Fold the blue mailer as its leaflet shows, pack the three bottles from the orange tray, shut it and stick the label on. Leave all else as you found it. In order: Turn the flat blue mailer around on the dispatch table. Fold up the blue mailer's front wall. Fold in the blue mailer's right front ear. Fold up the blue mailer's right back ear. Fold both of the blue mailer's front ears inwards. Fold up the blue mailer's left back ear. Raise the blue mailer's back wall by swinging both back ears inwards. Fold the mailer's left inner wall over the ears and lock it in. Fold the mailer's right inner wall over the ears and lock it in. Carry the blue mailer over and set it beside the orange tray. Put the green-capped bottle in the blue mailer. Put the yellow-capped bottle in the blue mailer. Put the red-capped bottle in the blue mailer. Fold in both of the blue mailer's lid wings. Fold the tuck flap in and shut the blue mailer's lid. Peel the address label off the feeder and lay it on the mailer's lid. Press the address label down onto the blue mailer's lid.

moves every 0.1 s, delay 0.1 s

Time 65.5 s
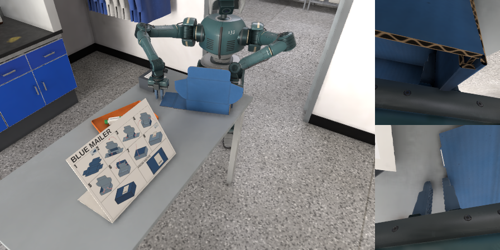C541 R456745587499600500598501478019e432671654 L556740560491588454598500480009e629662597

R507494498
R507489498
R508485497
R512481497
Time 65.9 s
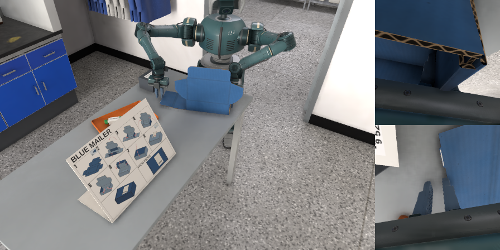C541 R456742587498600500598502478018e432670654 L556740560491588454598500480009e629662597

R515478496
R519478495
R520483495
R508497498
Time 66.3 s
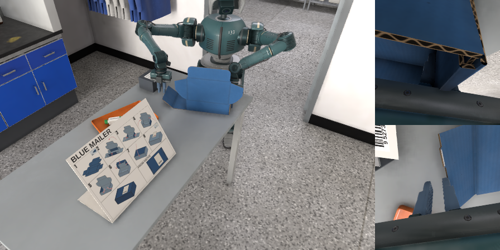C541 R461732586499600500598501478019e433666654 L556740560491588454598500480009e629662597

R491512501e496502505
R482519503
R483516502
R489510501
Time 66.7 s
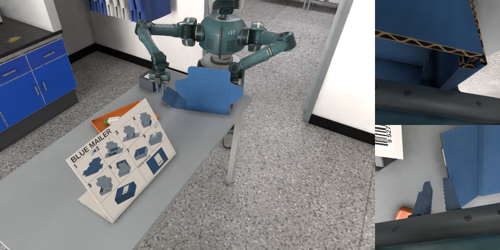C541 R458735586500600500598500478020e433667655 L556740560490588454598500480009e629662597

hold
R499501499
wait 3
R499501499
R499501500
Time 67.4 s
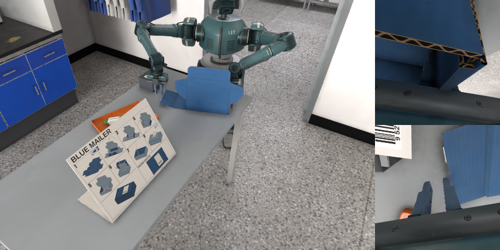C541 R456736587500600500598500478020e431668656 L556740560491588454598500480009e629662597

hold
hold
hold
R499514498
R499524498
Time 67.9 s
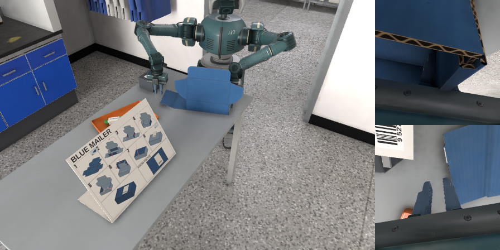C541 R456736587500600500598500478020e431668656 L556740560491588454598500480009e629662597

R503519498 L500515497
R508505497
R508492497
R509481496
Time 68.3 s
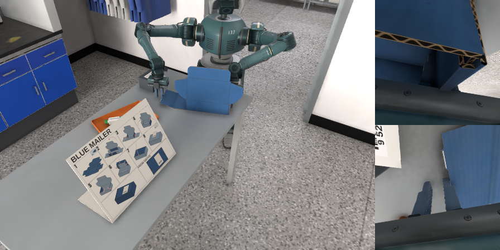C541 R456743587500600500598500478020e431670655 L556740560491588454598500480009e629662597

R515471495
R522464494500500500507e509482495
R528460493e513479492
R532462492500500499515e515480489
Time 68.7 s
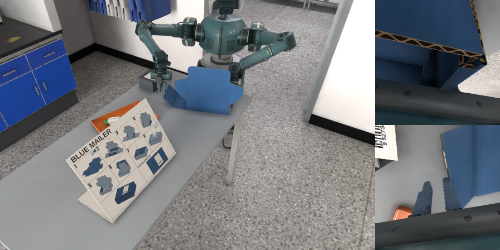C541 R462730586499600500598500478024e434665653 L556740560491588454598500480009e629662597

R534467492
R534474491500500500517
R531485492
R528495493500500499516
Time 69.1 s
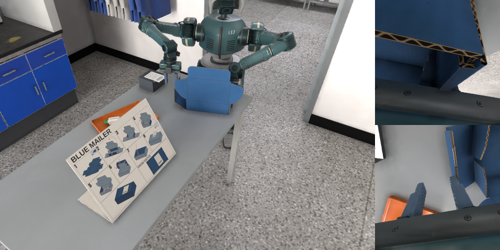C541 R476716582500600500598500478048e441658648 L556740560491588454598500480009e629662597

R528507492499500492500
R529516492497500485515
R524519493495500482500e489516504
R520517493493500483514
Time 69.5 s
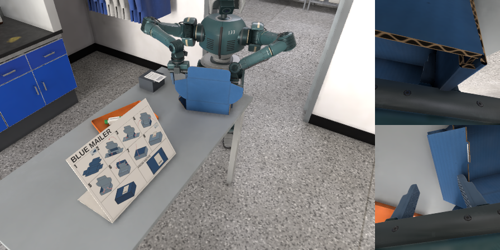C541 R488715580507600498597492479068e443659644 L556740560490588454598500480009e629662597

R516515492491500484500
R514514492491499486490
R512510492491499492500
R511507492491500497476
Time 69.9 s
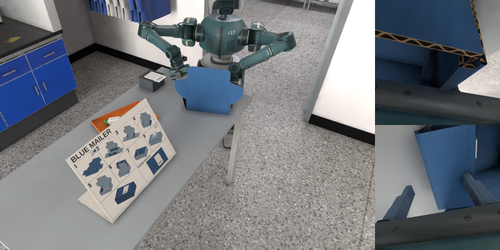C541 R497723577534593485591463483086e437667647 L556740560491588454598500480009e629662597

R509505493491500500500
R508505493491500502482
R508505493491500503500
R508505495492500503500
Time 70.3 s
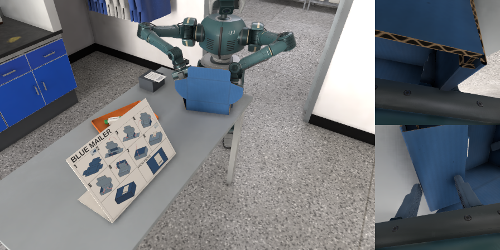C541 R501724575536589472591460489053e436668648 L556740560491588454598500480009e629662597

R505506496494502508500
R502508496496504514500e514482490
R500509496497506516500e519479487
R499510496497506516500
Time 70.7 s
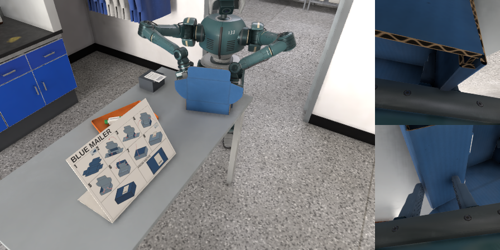C541 R504726573524589462595470490050e439664646 L556740560491588454598500480009e629662597

R497513496497506515500
R496515496496506514500
R494516495496505512500
R493517494497504509500
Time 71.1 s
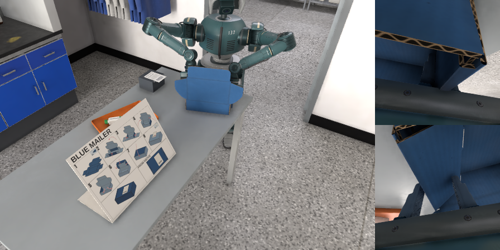C541 R503730573499590456598492482050e447658640 L556740560491588454598500480009e629662597

R491519495497503506500
R490518496497501503460
R493513496498500501460
R495509496500500500460
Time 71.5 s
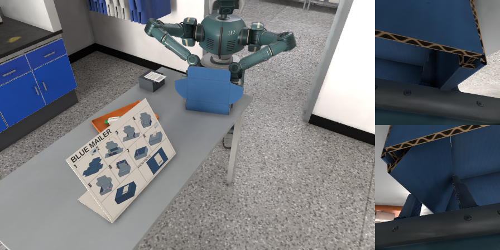C541 R500737571490587451598500478046e450659637 L556740560491588454598500480009e629662597

R494507496501501501463
R494504497
R495502497500501501500
hold
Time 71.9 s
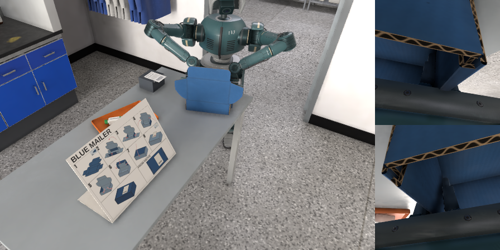C541 R499739571489587451598500478014e449660637 L556740560491588454598500480009e629662597

hold
hold
hold
R500506497500501500507
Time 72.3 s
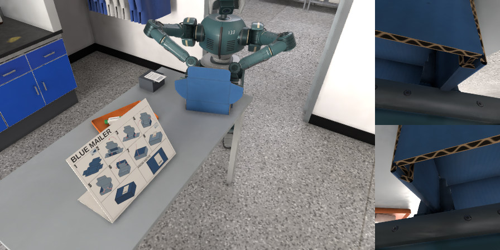C541 R498739571490587451598500479008e449660637 L556740560491588454598500480009e629662597

R500511497
R500517498
R500521499501501500507
R500524499
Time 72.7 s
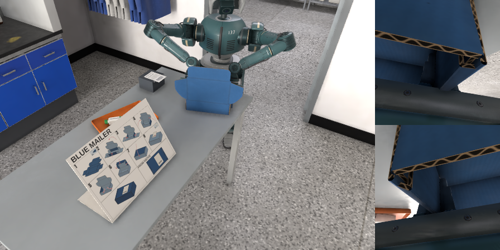C541 R498740571489586450598500479010e449661637 L556740560491588454598500480009e629662597

R500527499
R500525499
hold
R500523498
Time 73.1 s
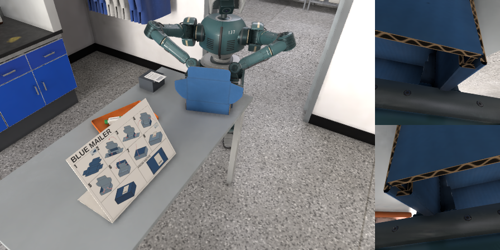C541 R498742571490587452597499478010e449662636 L556740560491588454598500480009e628662597

hold
hold
R500509498499500501505 L500505498498500500505
R500495499500500500500e501493503 L500494499500500500500
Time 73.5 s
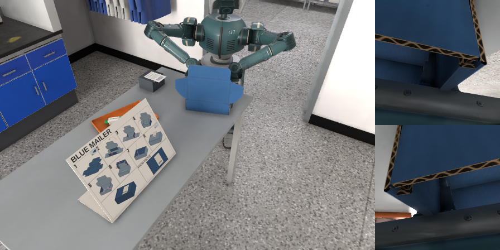C541 R498742571490588453597499478010e449662636 L556740560491588454598500480009e629662597

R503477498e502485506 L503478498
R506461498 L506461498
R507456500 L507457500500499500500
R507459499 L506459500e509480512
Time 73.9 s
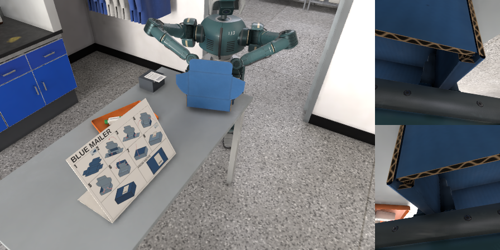C541 R500733571490587452598499478009e450657639 L557731559490588454598500480009e632658600

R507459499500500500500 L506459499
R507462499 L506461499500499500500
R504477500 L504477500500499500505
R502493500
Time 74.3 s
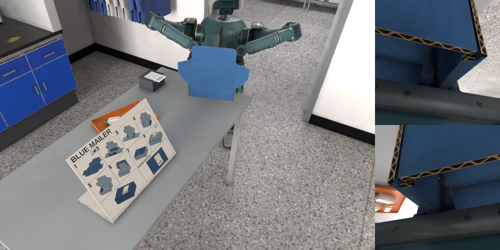C541 R502717570490587452598500478009e451650642 L560715559490588454598500480011e636651605

L500501499500500499505
hold
hold
hold
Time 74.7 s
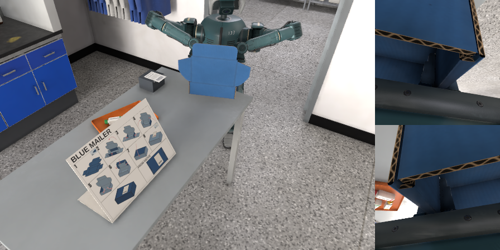C541 R503713570490587453598500478009e451649642 L561711559491588454598500480009e637650606

hold
R500500500 B495500500
B483500500
R500499501500500500500 B468500500
B455500500
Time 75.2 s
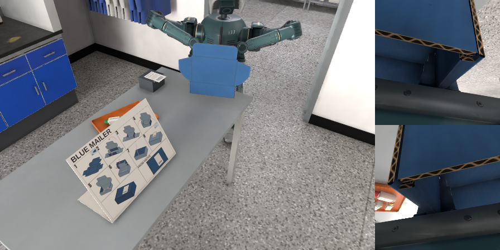C541 R504713574490588453598500479009e452649645 L561712563491589455598500480009e637651608

B449500500
B451500500
B459500500
B473500500
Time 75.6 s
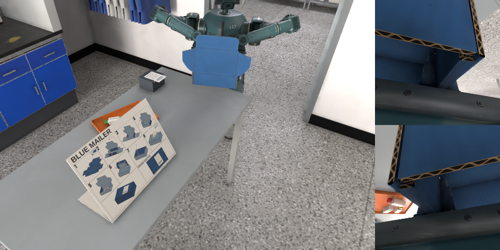C541 R508713596490587453598500479009e456649665 L566711585491588454598500480009e641650629

hold
R500502498 B500499501
B500497503
B497494506
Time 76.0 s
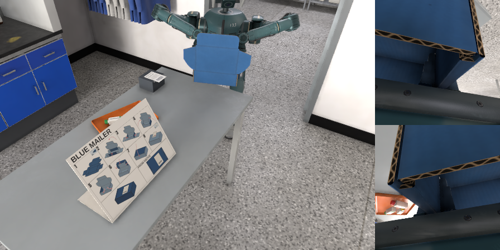C541 R509713600490588453598500479009e457649672 L567712589491589455598500481009e643650636

B495492508
B493490510
B491488512
B490486514
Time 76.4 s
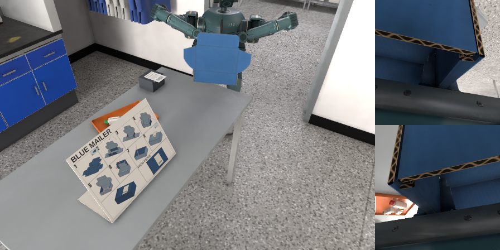C541 R509713602491588453598500481009e456649672 L567712592492589454599500483009e642651640

B489484516
B487481518
B486479520
B485478522
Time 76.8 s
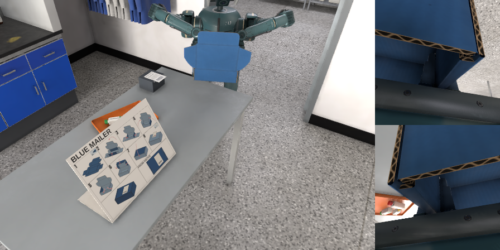C541 R509713606494588452599500486009e452649673 L567712600494589454599500488009e640651650

B484476524
B483474525
B482472526
B481471528
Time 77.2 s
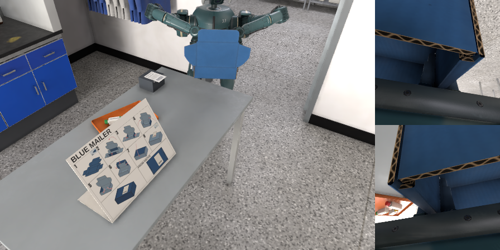C541 R508713611497588452600500494009e447649674 L567712609498589454600500496009e636651665

B480469531
B480468532
B479466533
B478465533
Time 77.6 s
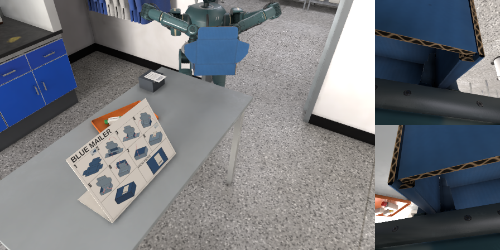C541 R507713618502588452600500503009e440649675 L566712622502589454600500505009e629651683

B476464535
B476462536
B476462537
B476462537
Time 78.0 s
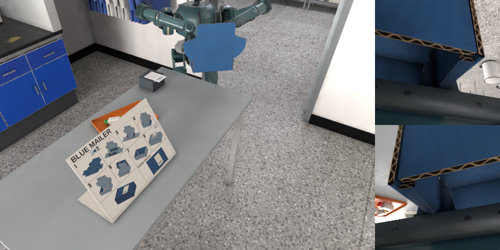C541 R504713626507588452599500514009e432649675 L562712636507588454599500516009e619651703

B475461538
B475460539
B474459539
B474459540
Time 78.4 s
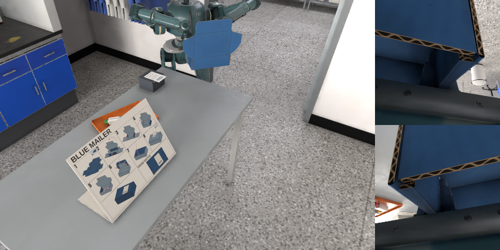C541 R501713633513588453597500526009e424649674 L558712650513589455596500527009e606651723

B474460539
B474459540
B474459540
B474459540
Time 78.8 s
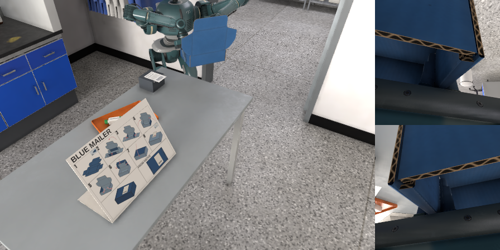C541 R497713641518588455593500537009e415649672 L551712665518589457592500539009e590651743

B474459539
B475460538
B475461538
B475461538
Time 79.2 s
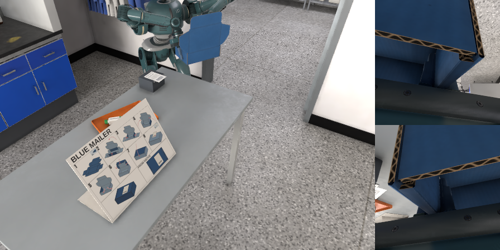C541 R491713648523588458588500548009e406649669 L542712678523589460587500550009e571651761

B476462537
B477463535
B477464534
B478466533
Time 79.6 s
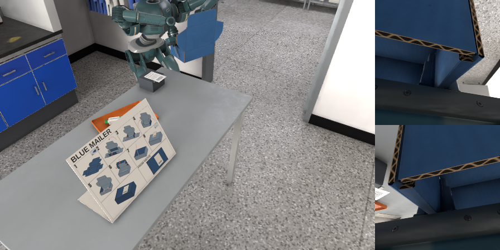C541 R486713653528588460582500557009e399649665 L534712688527589462581500558009e552651775

B479467532
B480468531
B480470530
B481471529
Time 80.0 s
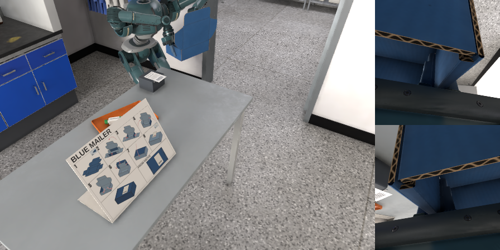C541 R480713658532588464576500565009e392649661 L523712698531589465575500567009e534651786

L500500500 B482473526
B484475525
B485477523
B486478521
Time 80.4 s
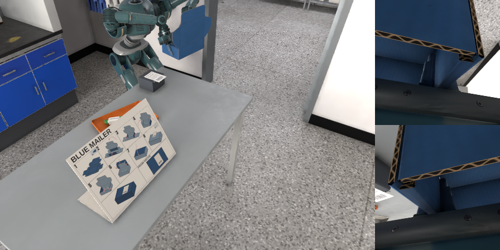C541 R475713662535588466570500571009e387649657 L515712705534589468569500573009e519651793

B487480519
B488482517
B489485515
B491487513
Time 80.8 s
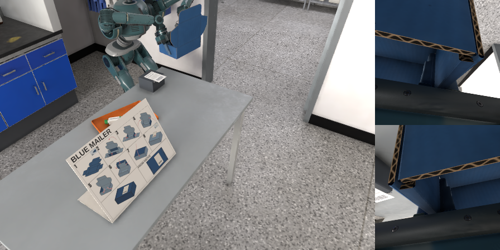C541 R472713664536588468566500575009e384649654 L509712709535589470565500576009e507651798

B493489512
B494490510
B495493507
B496495504
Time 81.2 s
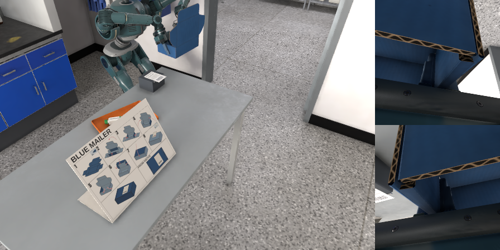C541 R470713665537588470563500577009e382649652 L506712712536589471562500578009e500651800

B498497502
hold
hold
hold
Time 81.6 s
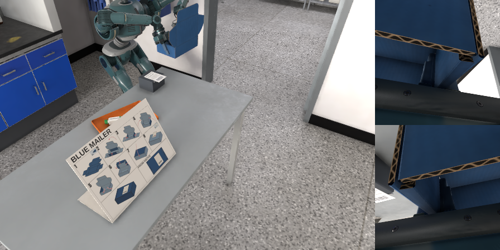C541 R469713665538588470563500578009e382649652 L505712712537589471562500579009e498651801

hold
L500500500500500500500
R500500500
B500498500
B501496500
B501495500
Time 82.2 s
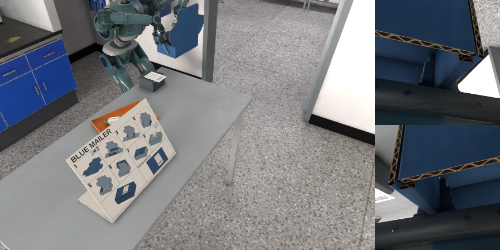C541 R469713665538588470563500578009e381649651 L505712712536589471562500579009e498651801

B501494500
B501492500
B501490500
B501489500
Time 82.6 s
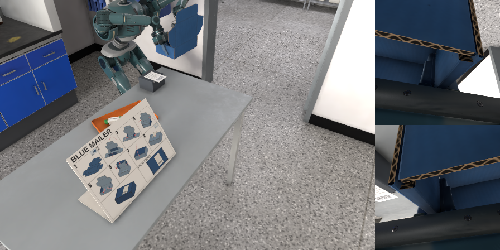C541 R467713662538588470563500578009e380649649 L503712709536589471562500579009e496651798

B502488500
B502487500
B502485500
B503484500
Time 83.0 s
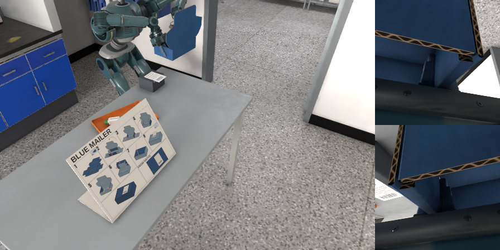C541 R465713657538588470563500578009e377649644 L500712704536589471562500579009e494651794

B503482500
B503481500
B503480500
B503479501
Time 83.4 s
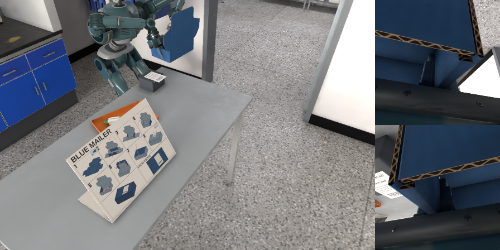C541 R461713651538588470563500578009e374649638 L497712698536589471562500579009e490651787

B503478501
B503476500
B504474500
B504474500
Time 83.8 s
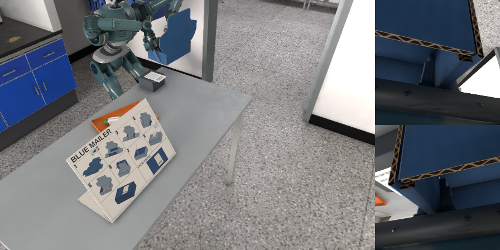C541 R455713641538588470563500578009e369649629 L491712688536589471562500579009e485651778

B504473500
B504472500
B504470500
B505470500
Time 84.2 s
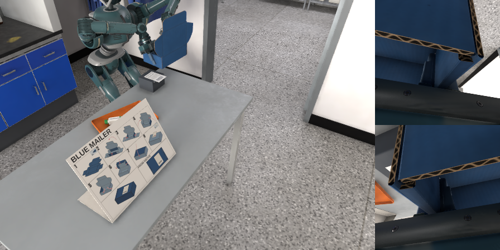C541 R449713631538588470563500578009e363649618 L485712677536589471562500579009e479651768

B505468500
B505467500
B505466500
B505466501
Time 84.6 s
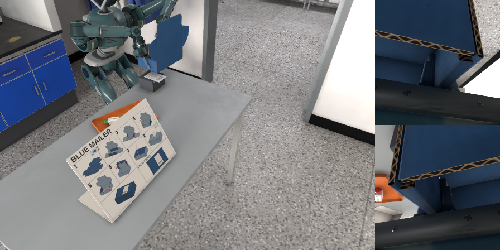C541 R442713618538588470563500578009e356649606 L478712665536589471562500579009e472651756

B505466501
B505465500
B505464500
B505463500
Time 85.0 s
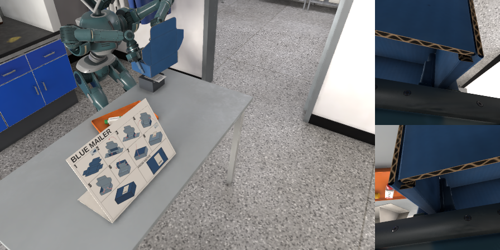C541 R435713605538588470563500578009e348649593 L470712652536589471562500579009e464651742

B506463500
B506462500
B506461500
B505460500
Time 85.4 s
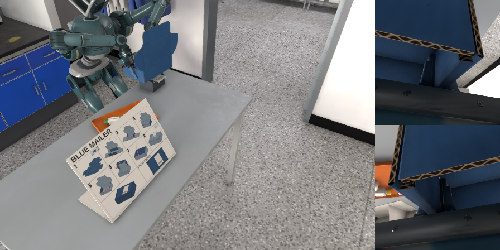C541 R426713590538588470563500578009e340649578 L462712637536589471562500579009e456651728

B505461501
B506460501
B506460500
B506460500
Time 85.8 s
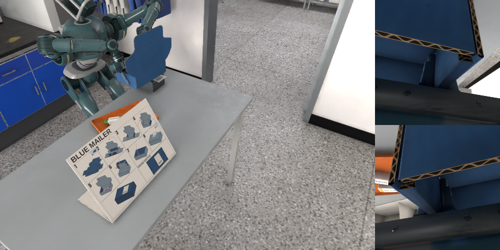C541 R418713575538588470563500578009e331649563 L453712622536589471561500579009e447651713

B506460500
B506459500
B506459500
B506459500
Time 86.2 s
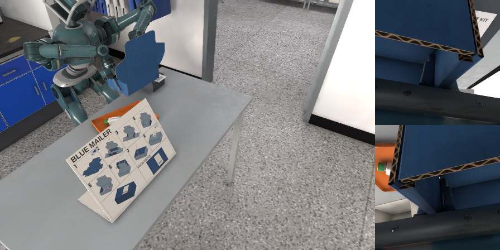C541 R409713559538588470563500578009e322649547 L444712606536589471562500579009e438651697

B506460500
B506459501
B506460501
B506459500
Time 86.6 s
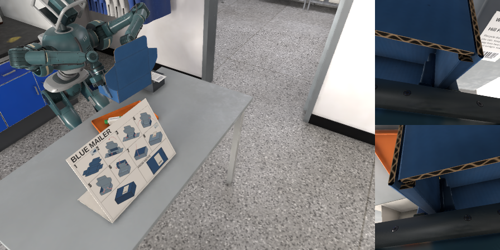C541 R400713544538588470562500578009e313649531 L435712590536589471561500579009e429651681

B506460500
B506460500
B506460500
B506461500
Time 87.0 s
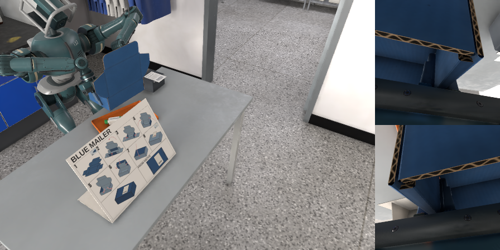C541 R391713528538588470562500578009e305649516 L426712575536589471561500579009e420651666

B506462500
B505462501
B505462501
B505463500
